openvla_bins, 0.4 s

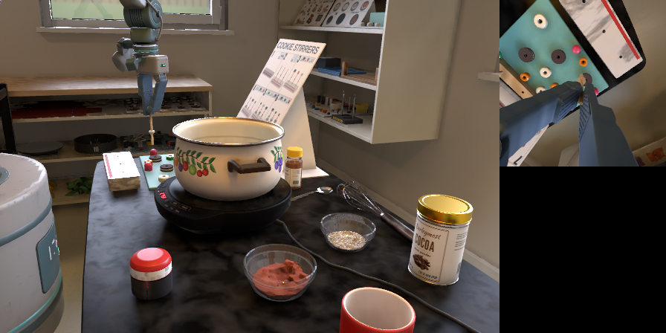R -272 -152 1163, -1 95 33, -83 -19 53, 4. Base. Camera 397, 2 -95 -32

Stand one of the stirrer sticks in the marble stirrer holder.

71 140 129 128 128 128 0 128 128 128
